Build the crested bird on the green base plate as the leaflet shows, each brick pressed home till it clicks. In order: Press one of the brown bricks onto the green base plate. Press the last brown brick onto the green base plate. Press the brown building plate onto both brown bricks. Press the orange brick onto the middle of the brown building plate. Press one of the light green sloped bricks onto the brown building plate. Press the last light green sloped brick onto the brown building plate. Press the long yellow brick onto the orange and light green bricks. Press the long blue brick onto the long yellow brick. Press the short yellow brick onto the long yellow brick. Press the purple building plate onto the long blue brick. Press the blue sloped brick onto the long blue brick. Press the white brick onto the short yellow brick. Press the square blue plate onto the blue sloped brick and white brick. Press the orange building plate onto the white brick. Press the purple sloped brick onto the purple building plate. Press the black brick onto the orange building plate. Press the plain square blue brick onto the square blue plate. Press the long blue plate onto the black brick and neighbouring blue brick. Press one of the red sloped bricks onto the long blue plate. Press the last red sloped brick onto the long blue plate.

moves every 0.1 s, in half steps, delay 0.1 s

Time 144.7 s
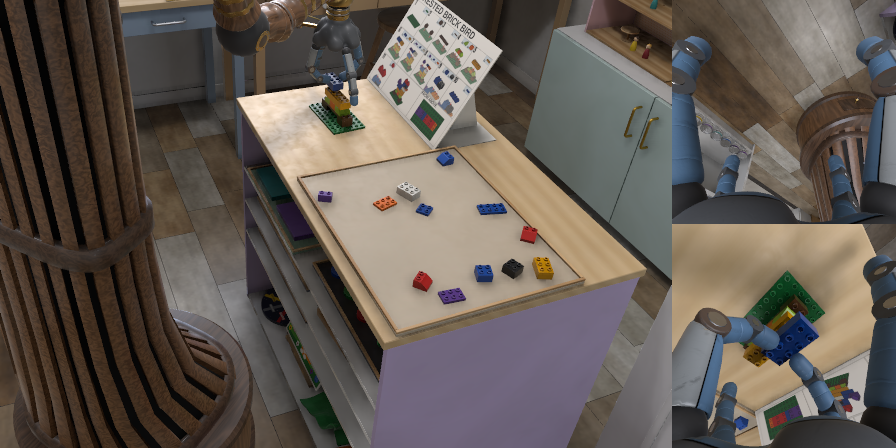C539 R510727689500600500590500544024t500479663i616500677m500523663r384500677e459654597 L330787698500600500586500551196t500610679i610500679m500390679r390500679e378663622

hold
R502500495
hold
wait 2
R499502498
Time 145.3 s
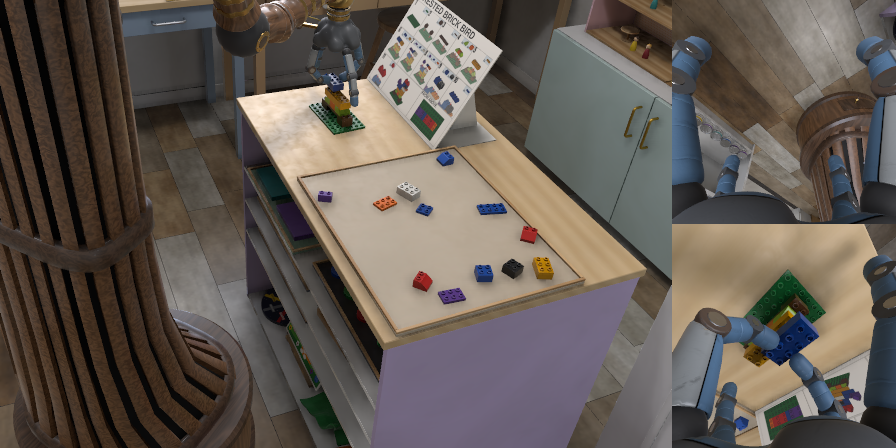C539 R510728688500600500590500544024t500479663i616500677m500523663r384500677e459654597 L330787698500600500586500551196t500610679i610500679m500390679r390500679e378663622

R499506498
R501506497
R501506497
R501506497
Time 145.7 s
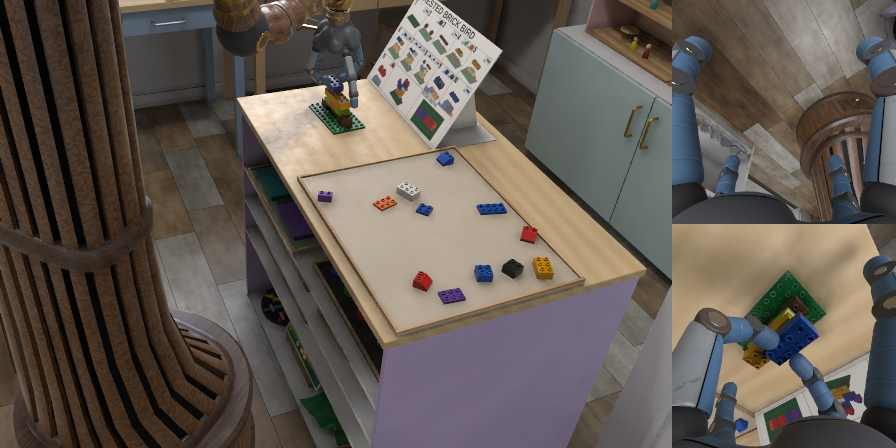C539 R510729688500600500590500544024t500479663i616500677m500523663r384500677e460654597 L330787698500600500586500551196t500610679i610500679m500390679r390500679e378663622

R500506496
R500510496
R500516496
R500522496
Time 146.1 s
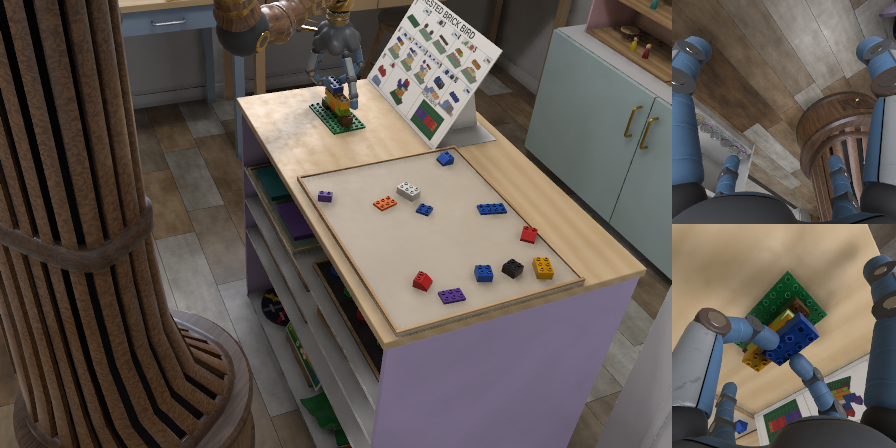C539 R510730689500600500590500544024t500479663i616500677m500523663r384500677e460654597 L330787697500600500586500551196t500610679i610500679m500390679r390500679e378663622

R500526496
R500522496
R500522496
hold
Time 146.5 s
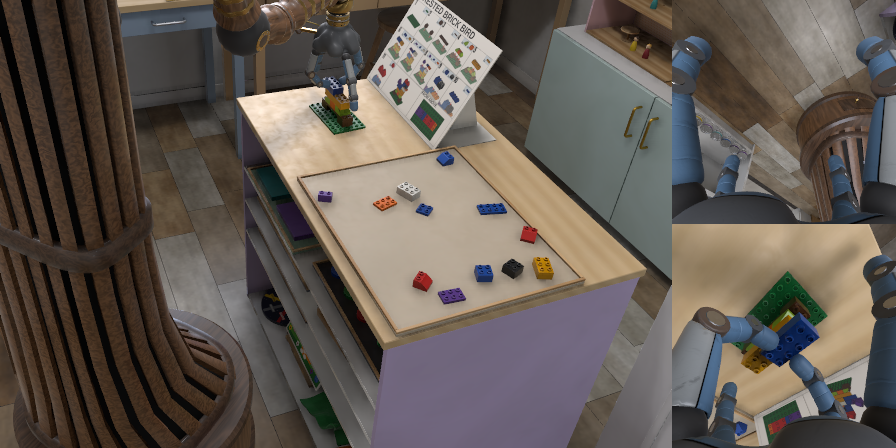C539 R510731689500600500590500544025t500478661i616500677m500523662r384500677e460653597 L330787697500600500586500551196t500610679i610500679m500390679r390500679e378663622

hold
R500512496t500509495m500486492
R500504496t500501500m500499500
R500500496t500499500m500501500
R500496496t500498500m500502500
Rt500497500m500503500
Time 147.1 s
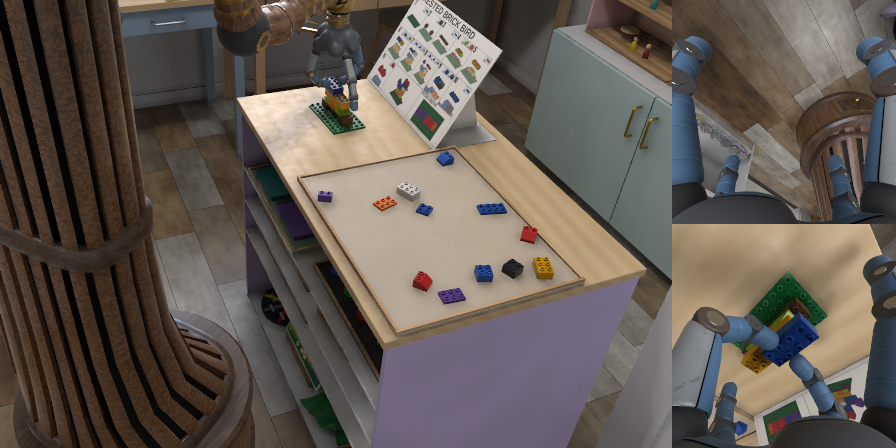C539 R510731689500600500590500544025t500478662i616500677m500523662r384500677e460654597 L330787698500600500586500551196t500610679i610500679m500390679r390500679e378663622

R498496496t500495500i507500497m500505500r493500497
Rt500494501i517500491m500506501r482500490
Rt500495501i519500489r480500488
R501498497i515500490r482500488
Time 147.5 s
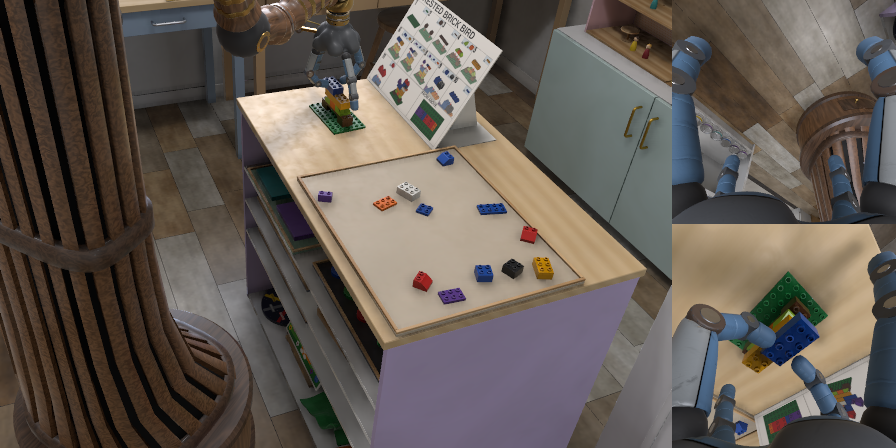C539 R510731688500600500590500544035t500473662i623500674m500528662r377500673e460654597 L330787698500600500586500551196t500610679i610500679m500390679r390500679e378663622

R501488497t500496500i512500491m500504500r487500491
R500476496i511500491m500503500r491500493
R505460491
R511450482500502500500r497500497
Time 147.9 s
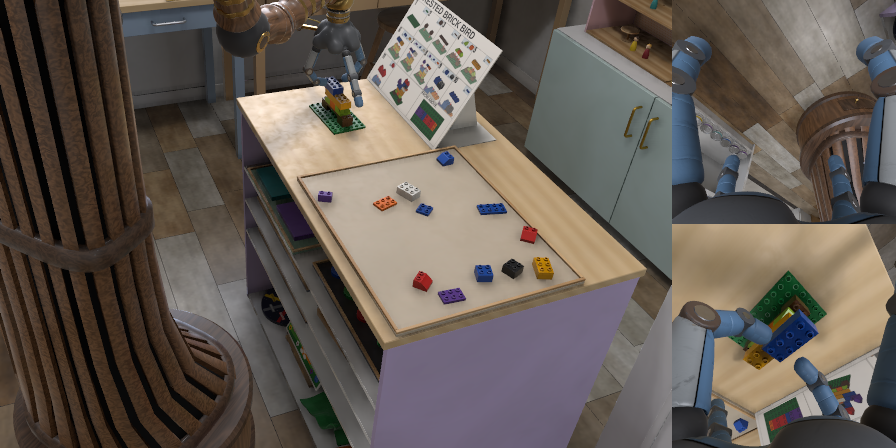C539 R510728688500600500590500544045t500468662i641500662m500532662r357500660e459654596 L330787698500600500586500551196t500610679i610500679m500390679r390500679e378663622

R527450459500504500500i502500498
R543458436500508500500
R558472416500510500500
R568488403498512501500
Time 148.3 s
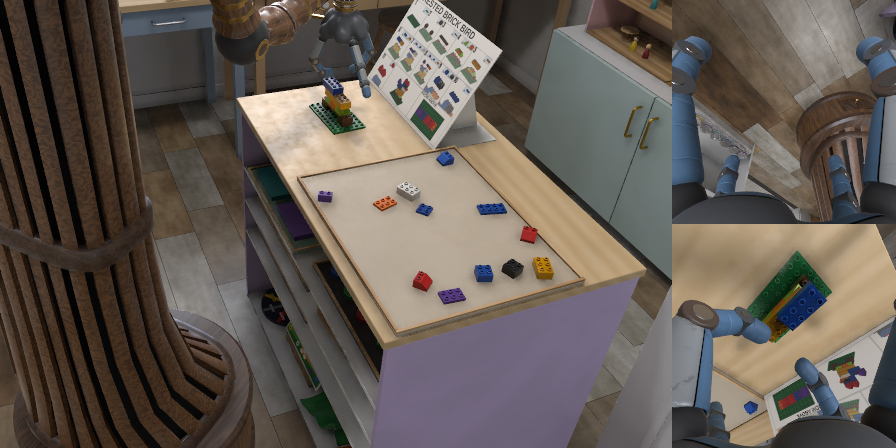C539 R517717678500600501591499540046t500467662i645500658m500533663r354500657e461659589 L330787698500600500586500551196t500610679i610500679m500390679r390500679e378663622

R572502397498514501500
R572510397498514501500e512518459
R572512397498516501500e512516464
R570512398500516500500e515514465
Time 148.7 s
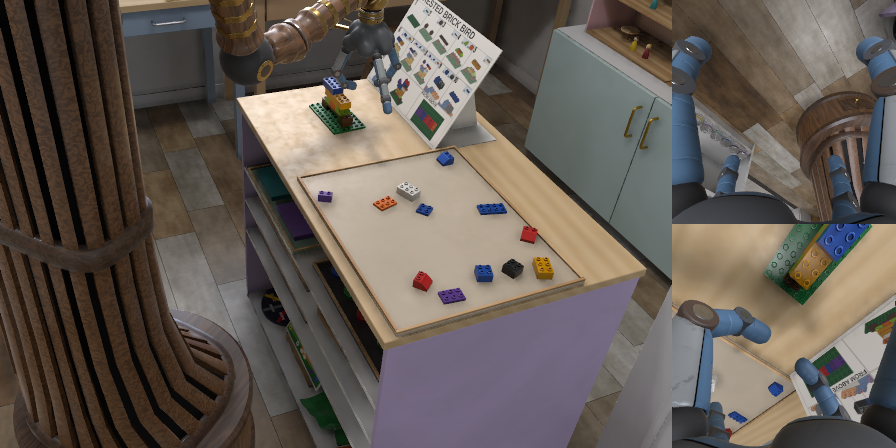C539 R531717659500600501595500532046t500467662i646500658m500533663r354500657e463662580 L330787697500600500586500551196t500610679i610500679m500390679r390500679e378663622

R570514398500518500500
R568514399497518499500
R569512400497520499500
R568512399500520500500
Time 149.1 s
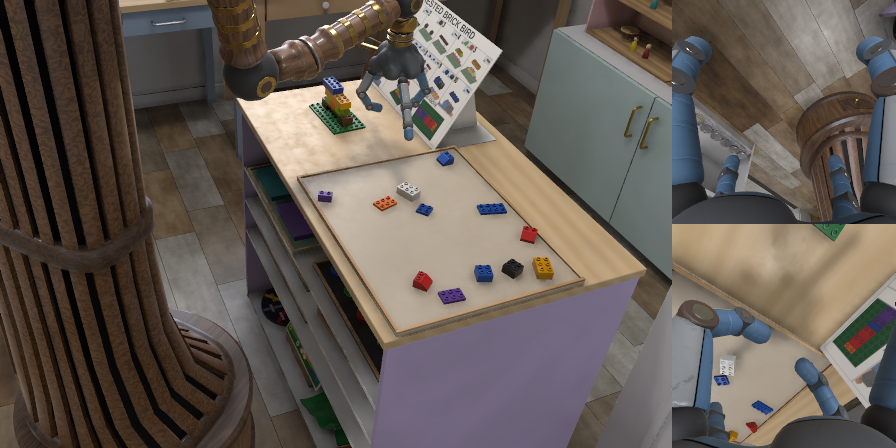C539 R548721634500600500598500517046t500467662i646500658m500533663r354500657e467666570 L330787697500600500586500551196t500610679i610500679m500390679r390500679e378663622

R570512398500520500500
R568512399499520498500
R569514400499520498500
R569514400499520498500
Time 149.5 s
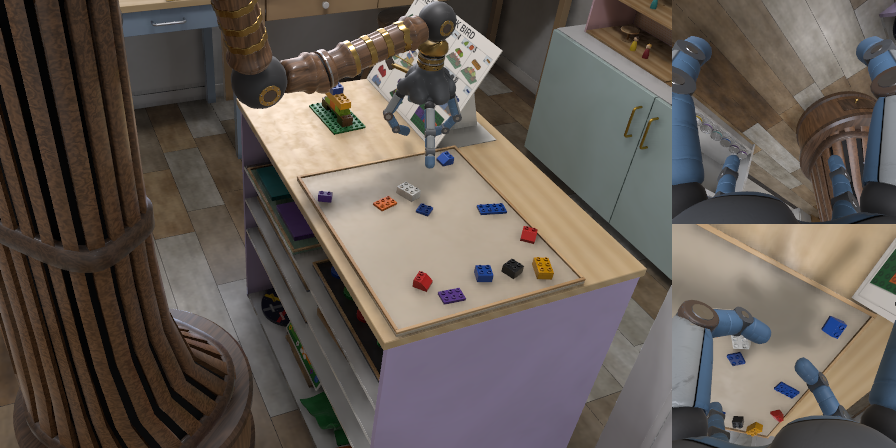C539 R562723614499600501600501504046t500467662i646500658m500533663r354500657e470667567 L330787697500600500586500551196t500610679i610500679m500390679r390500679e378663622

R569512400499520498500
R569510400499518498500
R567510401499518498500
R566512399497520499500
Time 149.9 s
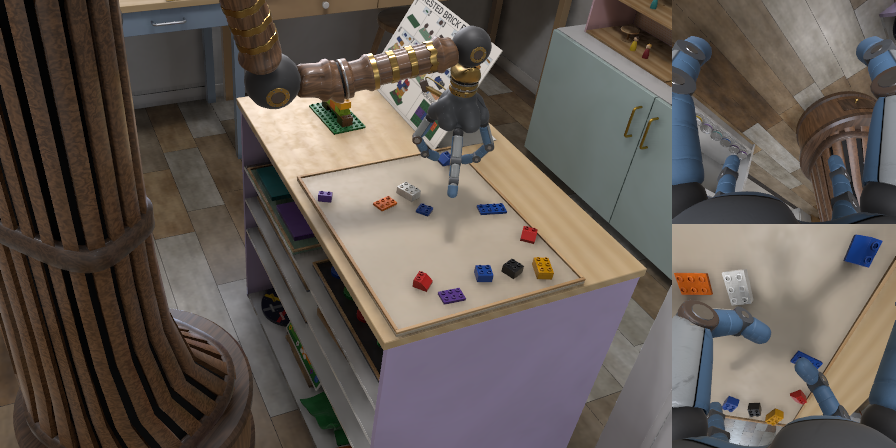C539 R578726592499600501599501489046t500467662i646500658m500533663r354500657e478665566 L330787697500600500586500551196t500610679i610500679m500390679r390500679e378663622

R567512401497518499500
R569512400499518498500e560476512
R569510400499516498500
R568510403498516496500
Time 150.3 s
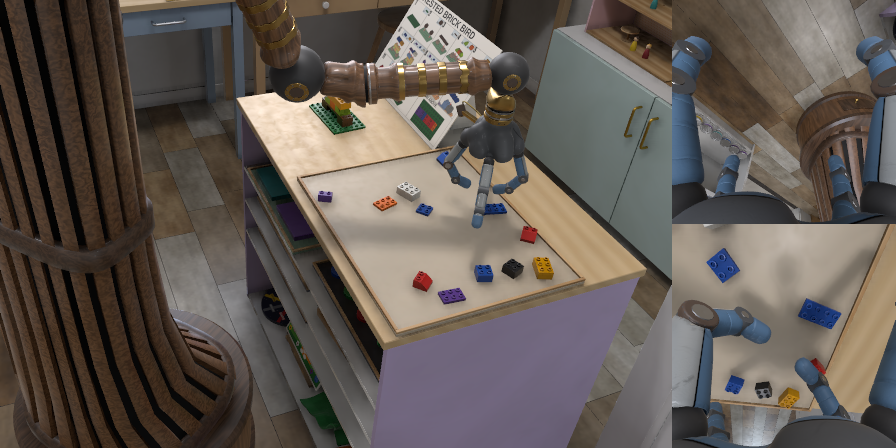C539 R593730570499600501597501475046t500467662i646500658m500533663r354500657e490661568 L330787697500600500586500551196t500610679i610500679m500390679r390500679e378663622

R569512400498516496500
R567512401499514498500
R560510411499510498500
R553512423497508497500
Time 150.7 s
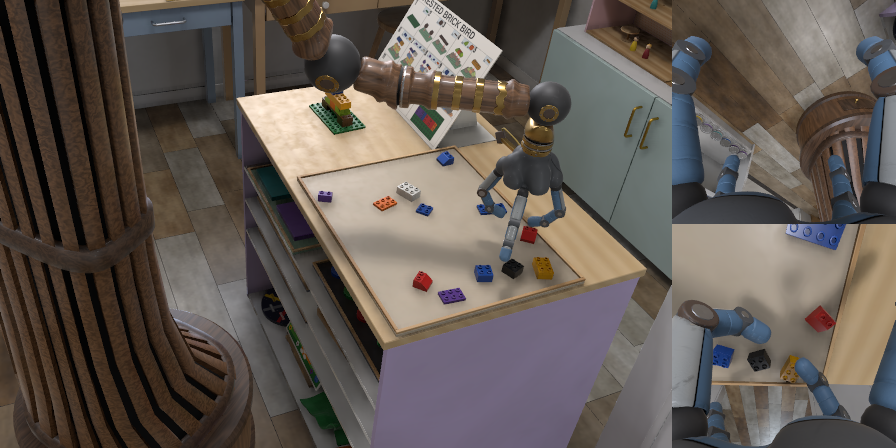C539 R609733548499600501593502464046t500467662i646500658m500533663r354500657e507654565 L330787697500600500586500551196t500610679i610500679m500390679r390500679e378663622

R542512439497506497500
R533510452498504496500
R523512468
R515512480499502498500
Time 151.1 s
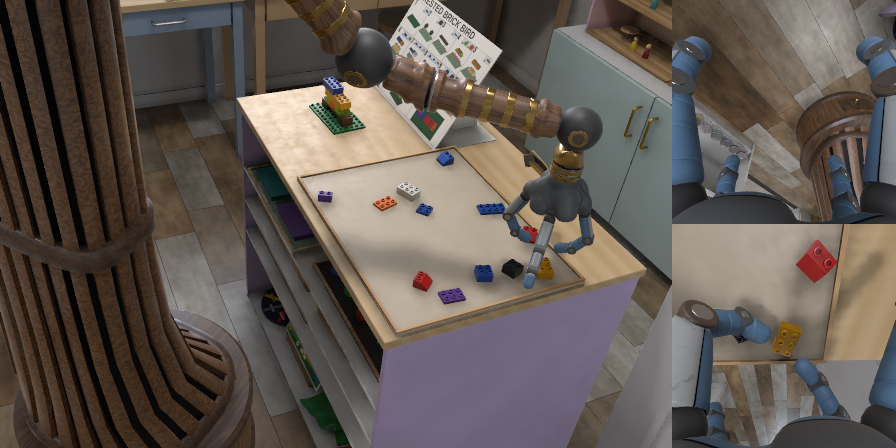C539 R619737532499600500591501459046t500467662i646500658m500533663r354500657e521646557 L330787697500600500586500551196t500610679i610500679m500390679r390500679e378663622

R507510490
R500504496
R499500498
hold
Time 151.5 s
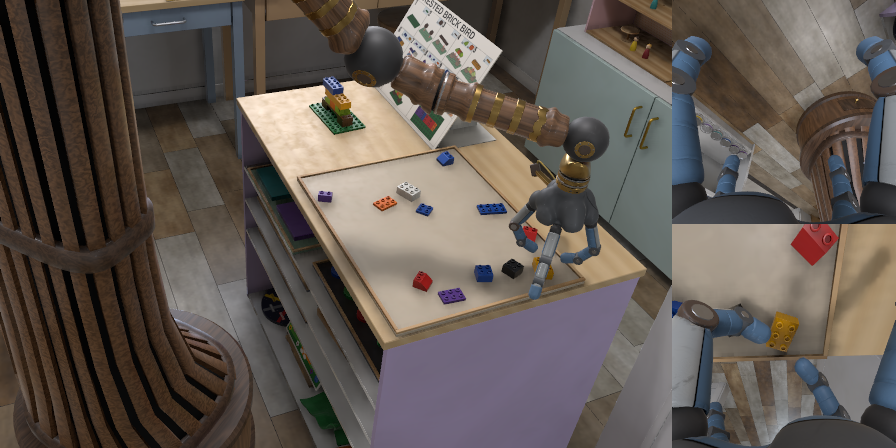C539 R621739530499600500591501458046t500467662i646500658m500533663r354500657e523645556 L330787697500600500586500551196t500610679i610500679m500390679r390500679e378663622

hold
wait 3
R495496502
hold
hold
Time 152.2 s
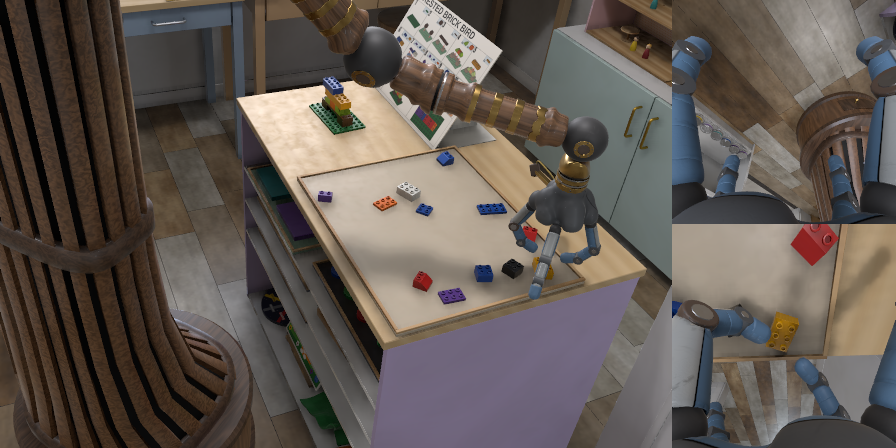C539 R621739530500600500591500458046t500467662i646500658m500533663r354500657e523646556 L330787697500600500586500551196t500610679i610500679m500390679r390500679e378663622

hold
R495508502
R493520503500498500500
R494526501
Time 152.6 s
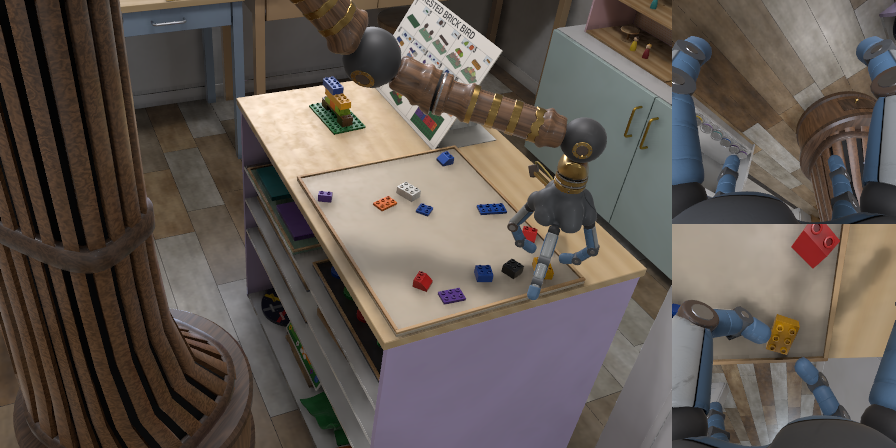C539 R620741531500600500591500458046t500467662i646500658m500533663r354500657e522646556 L330787697500600500586500551196t500610679i610500679m500390679r390500679e378663622

R497526499t500502500m500499500
R497518499i499500501m500496498r501500501
R497508499t500501500i501500500m500499500r500500501
R497502499t500501499i499500501m500496498r502500502
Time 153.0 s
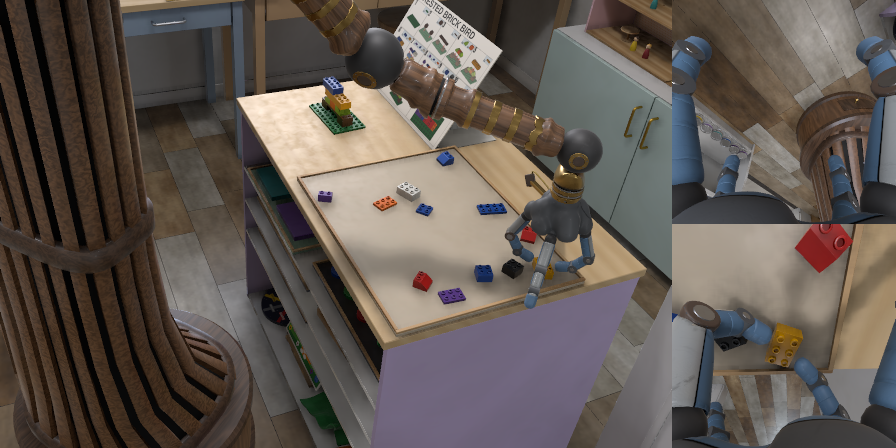C539 R620746531500600500591500459042t500469662i645500658m500531662r354500658e523646554 L330787697500600500586500551196t500610679i610500679m500390679r390500679e378663622

Rt500505497i494500505m500490495r507500506
Rt500499501i499500500m500501501r500500499
Rt500501500i503500497m500499500r497500497
Rt500497502i509500492m500506503r497500497
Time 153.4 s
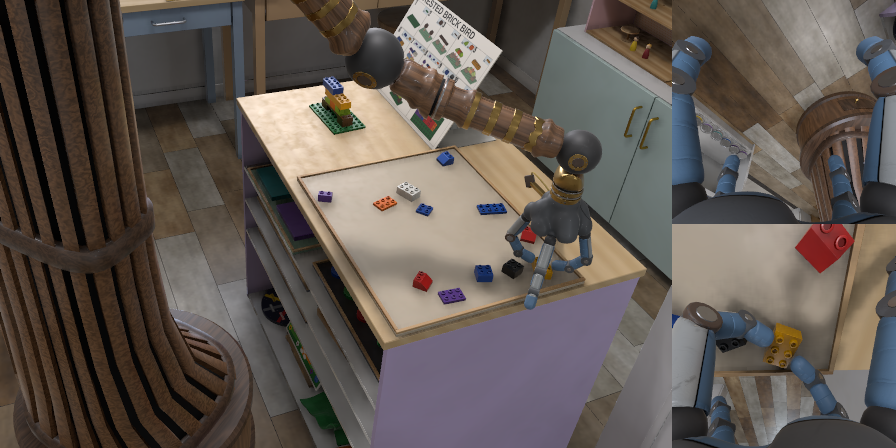C539 R620747531500600500591500459037t500470662i639500664m500527660r361500663e523645554 L330787697500600500586500551196t500610679i610500679m500390679r390500679e378663622

Rt500504501i507500494m500497502r494500494
R494496501500504500500t500510501m500491502
R494496501500508500500t500512501m500489501
Rt500501499i501500499m500498499
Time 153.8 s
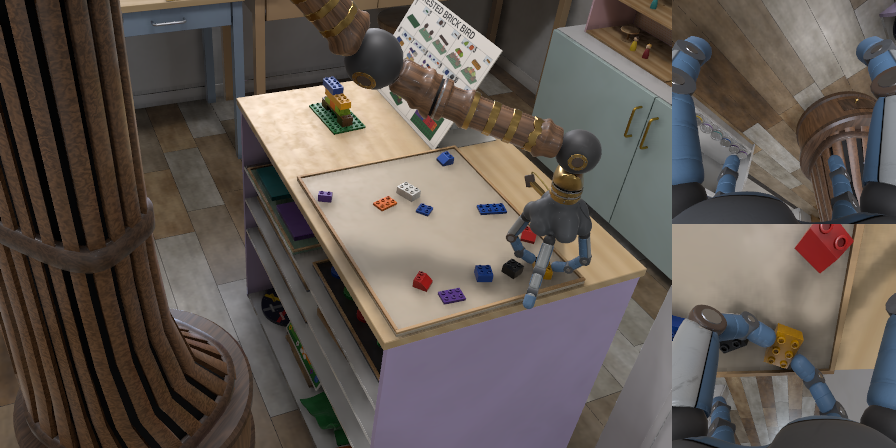C539 R620747531500600500590500457028t500476663i645500658m500524664r360500663e523646554 L330787697500600500586500551196t500610679i610500679m500390679r390500679e378663622

Rt500505494i498500502m500490491r496500497
Rt500510489i494500505m500481483r500500499
Rt500510492i492500506m500484488r504500503
Rt500512493i492500506m501483489r507500505
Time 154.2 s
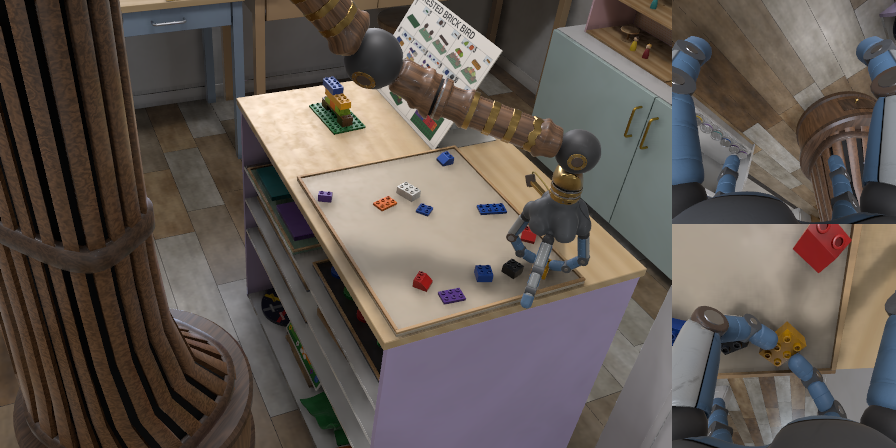C539 R620747531500600500590500456025t500477661i640500663m499522661r361500663e523646554 L330787697500600500586500551196t500610679i610500679m500390679r390500679e378663622

R496494502t500512492i492500506m501482488r508500506
R496490502t500513491i492500505m501481487r508500506
R495484502t500514491i492500505m501480486r508500505
R491478509t500514490i492500505m501479485r508500505
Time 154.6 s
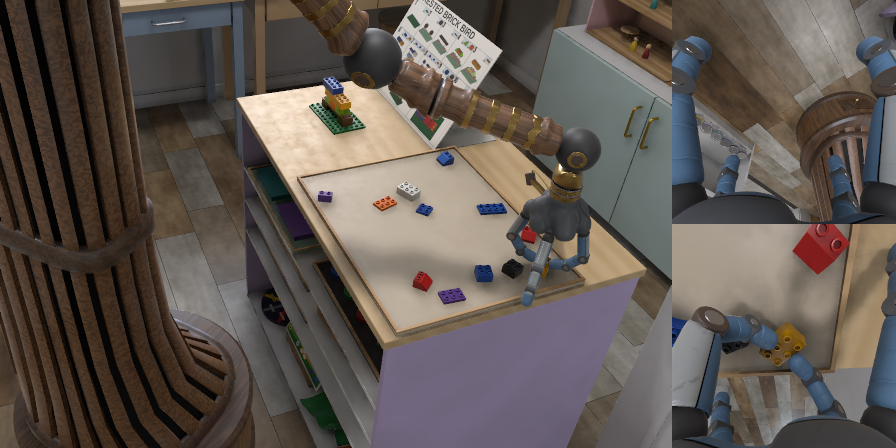C539 R620746531500600500590500456025t500477662i631500669m500522662r369500669e523646555 L330787697500600500586500551196t500610679i610500679m500390679r390500679e378663622

R483476521t500515490i492500505m501478484
R470474536500498500500t500515489i491500505m501476483r506500503
R460472551500494500500t500516488i494500503m501476482r505500503
R449474567500492500500i496500502r505500502e439528539
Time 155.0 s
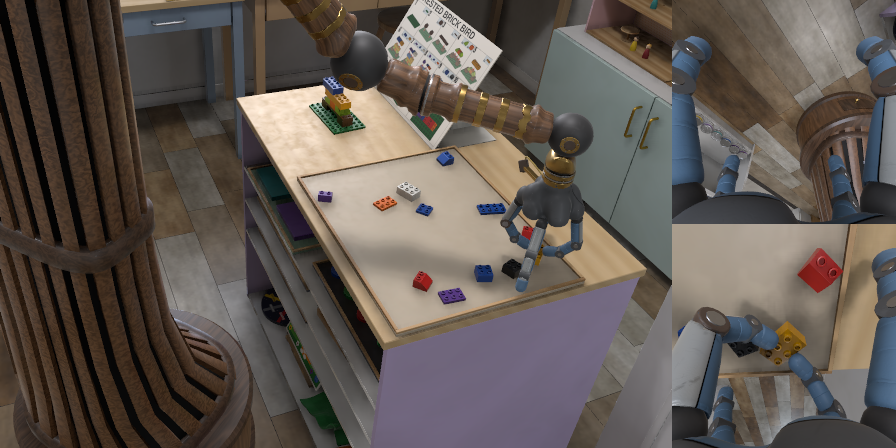C539 R615740538500600500590500457024t500478663i621500675m500522663r377500674e517649559 L330787697500600500586500551196t500610679i610500679m500390679r390500679e378663622

R438476581500490500500i496500502m501476481r505500502e430530539
R430476596500486500500
R426478602501484502500i497500501r504500501
R424482603501482502500
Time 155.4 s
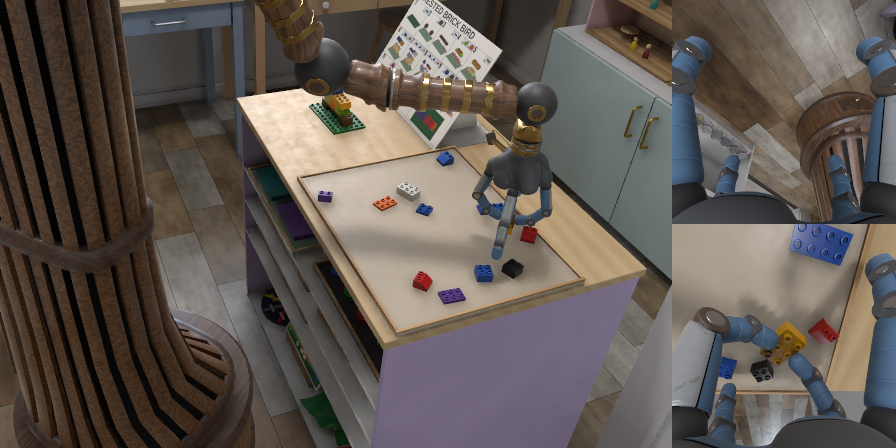C539 R602735557501600499594499466024t500478663i617500677m500522663r382500676e500657566 L330787697500600500586500551196t500610679i610500679m500390679r390500679e378663622

R424484603501480502500
R424482603501480502500
R424482603502480504500
R422482604502478504500
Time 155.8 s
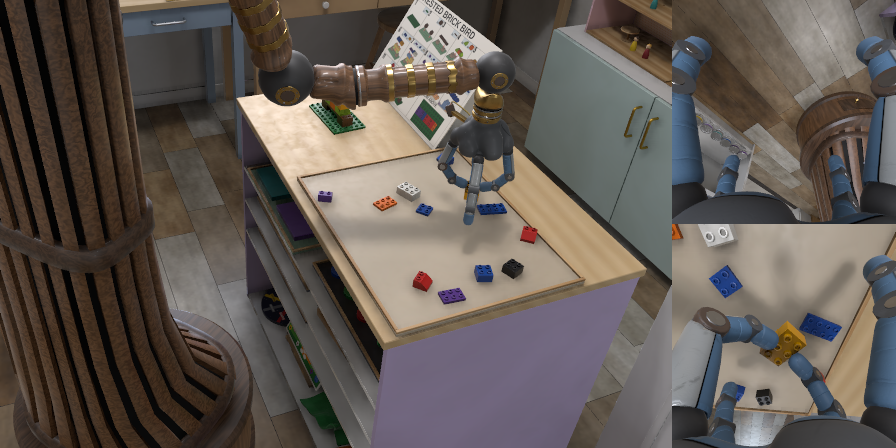C539 R585731579501600499598499480024t500478663i616500677m500522663r385500677e483664566 L330787697500600500586500551196t500610679i610500679m500390679r390500679e378663622

R423482606503476501500
R425482605503476501500
R424482603502476504500
R424482603502476504500
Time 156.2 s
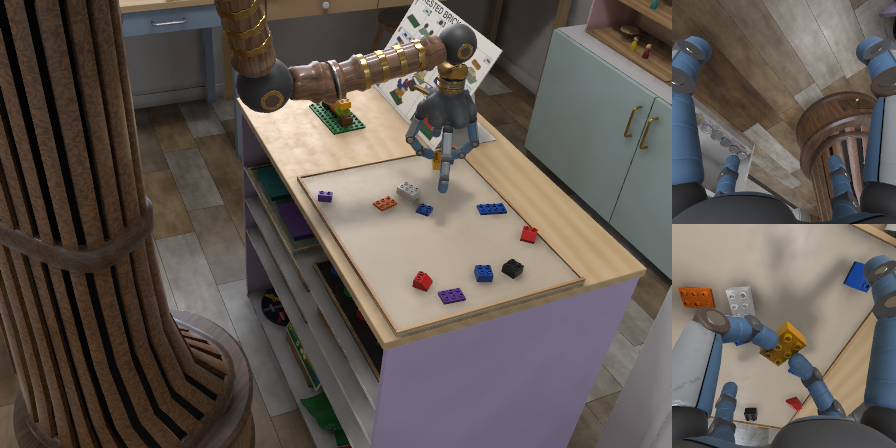C539 R569727603501600500600499497024t500478663i616500677m500522663r385500677e473667564 L330787697500600500586500551196t500610679i610500679m500390679r390500679e378663622

R425482605501476502500
R424482603501478502500
R424480603501478502500
R427480604501478502500e483490539
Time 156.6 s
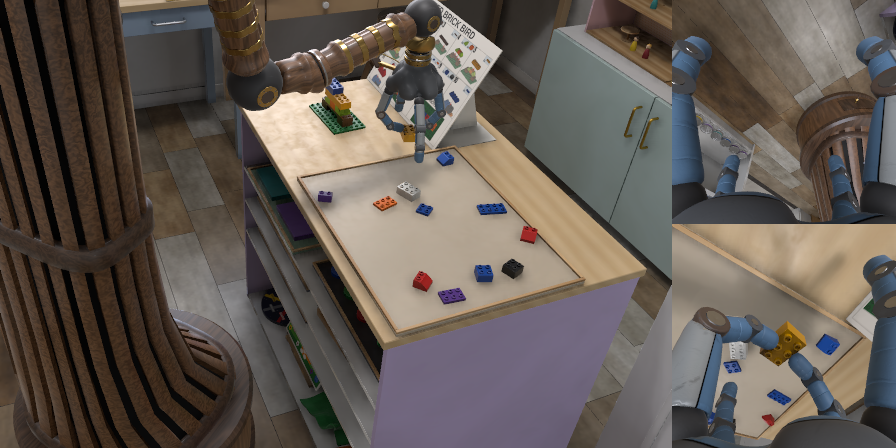C539 R550723629500600499599500517024t500478663i616500677m500522663r385500677e467667567 L330787697500600500586500551196t500610679i610500679m500390679r390500679e378663622

R427480604501478502500e483488545
R426482602501480502500e483486545
R425482600503482501500
R425482600503482501500
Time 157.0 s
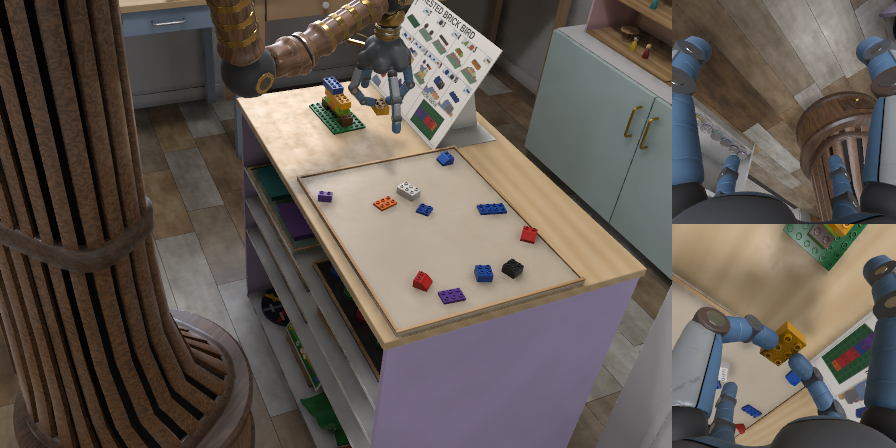C539 R536720649500600499595500531024t500478663i616500677m500522663r385500677e464665574 L330787697500600500586500551196t500610679i610500679m500390679r390500679e378663622

R430486596500484500500
R437492588500488500500
R447500572503490501500
R458508557503492501500
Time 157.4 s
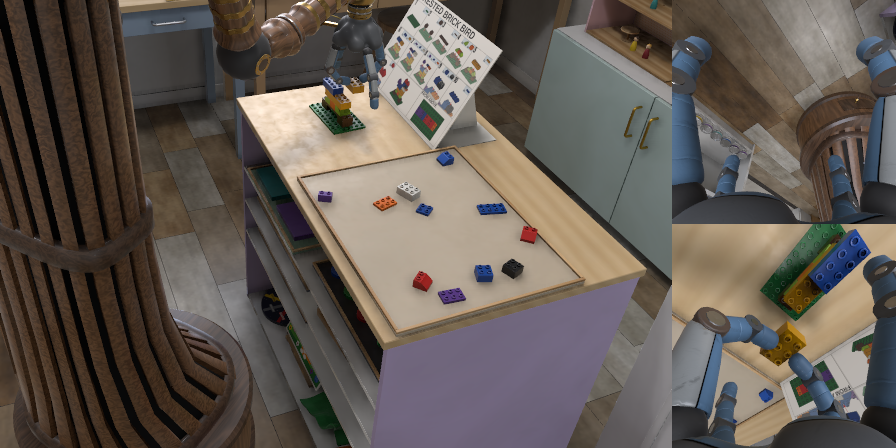C539 R521718670500600499591500541024t500478663i616500677m500522663r385500677e461661585 L330787698500600500586500551196t500610679i610500679m500390679r390500679e378663622

R470514540
R481520522501498502500
R492520510
R499514503502498499500
